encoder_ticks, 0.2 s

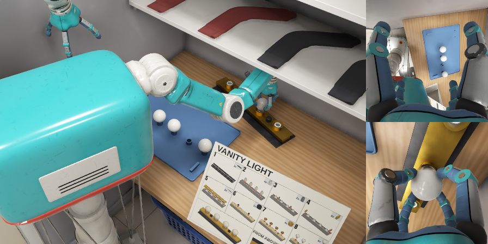R joints -11 43 67 65 27 -102 38, 69 -782 92, 1 3 -100, -30 -95 -3, 45, tips 0 -29 123, 28 0 123, 0 29 122, -30 0 123. L joints 153 20 -94 94 133 -59 -117, 272 -140 510, 32 -19 -93, 78 -50 37, 126, tips 0 73 123, 73 0 123, 0 -73 123, -73 0 123. Torso joints 606. Base. Camera -698 70 1157, 58 -36 -73, -51 -86 2
1928,2535,2813,2786,2351,882,2479,45,0,-29,123,28,0,123,0,29,122,-30,0,123,3793,2280,973,3119,3563,1375,715,126,0,73,123,73,0,123,0,-73,123,-73,0,123,606,0,0,2048

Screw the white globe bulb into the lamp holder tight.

1971,2521,2865,2780,2274,865,2731,30,0,-19,119,12,0,117,0,14,117,-13,0,117,3793,2279,973,3118,3564,1375,714,126,0,73,123,73,0,123,0,-73,123,-73,0,123,605,0,0,2048
